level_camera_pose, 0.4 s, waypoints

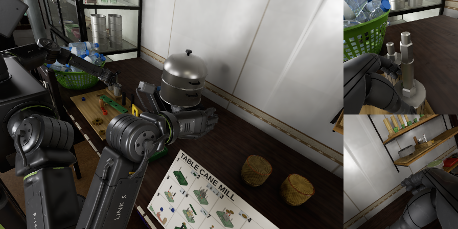R 90 257 376, 17 33 93, 98 -10 -14, 81, tips 13 -10 103, 18 89 104, 3 90 105, -11 90 102, -24 88 86. L -297 645 1136, 43 82 38, 65 0 -76, 73, tips 13 4 105, 20 -80 106, 5 -81 105, -8 -33 56, -18 -33 50. Base. Camera 752, 8 59 80, 99 -14 0
R523564344517533593598490486081t500500500i500500500m500500500r500500500l500500500 L426661534543582538565500424073t500500500i500500500m500500500r500500500l500500500 B500500500

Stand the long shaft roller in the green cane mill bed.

L427664535544582537565500424071i500499500m500501500l500499501 B499500500
